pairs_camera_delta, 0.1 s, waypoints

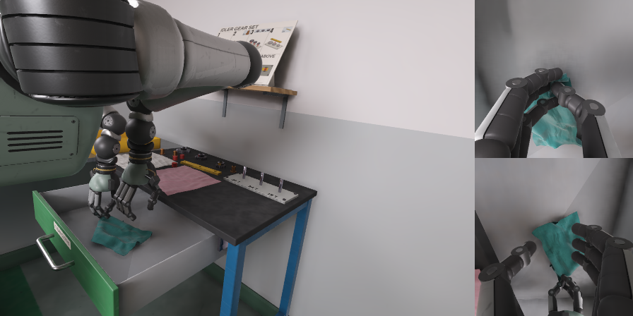R -287 149 721, -11 96 25, -63 13 -76, 50, tips 0 -34 145, 23 33 147, 0 33 147, -23 33 147. L -464 189 850, -16 97 19, 64 -5 77, 0, tips 0 5 145, 23 2 144, 0 -11 148, -23 4 144. Base. Camera 1153, 11 -96 -25

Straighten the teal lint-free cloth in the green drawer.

R: position x=+0 y=-1 z=+2 rotation rx=+0.1 ry=+0.0 rz=+0.1 grip=+1 thumb thumb_x=+0 thumb_y=+0 thumb_z=+0 index index_x=+0 index_y=+0 index_z=+0 middle middle_x=+0 middle_y=+0 middle_z=+1 ring ring_x=+0 ring_y=+0 ring_z=+0 | L: position x=+0 y=+1 z=+4 rotation rx=+0.1 ry=+0.0 rz=-0.1 thumb thumb_x=+0 thumb_y=-12 thumb_z=-7 index index_x=+0 index_y=+0 index_z=+0 middle middle_x=+0 middle_y=+12 middle_z=-4 ring ring_x=+0 ring_y=+1 ring_z=-1 | base forward=+0 left=+0 turn_left=+0.0
